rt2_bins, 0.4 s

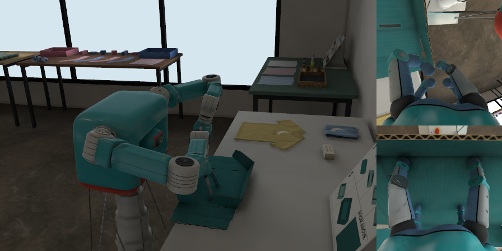R 336 -37 12, 0 0 -100, 71 70 0, 126, tips 0 -73 123, 73 0 124, 0 73 123, -72 0 123. L 250 238 79, -29 0 -96, -70 -68 21, 6, tips 0 0 123, 19 0 91, 0 -19 91, -19 0 91. Base. Camera 689 -1294 781, -28 89 -35, 96 28 -4

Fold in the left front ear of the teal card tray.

0 128 128 128 128 128 128 18 128 128 128 128 128 128 128 128 128 128 128 128 121 124 113 114 131 79 243 128 128 128 128 128 128 128 128 128 128 128 128 128 128 128
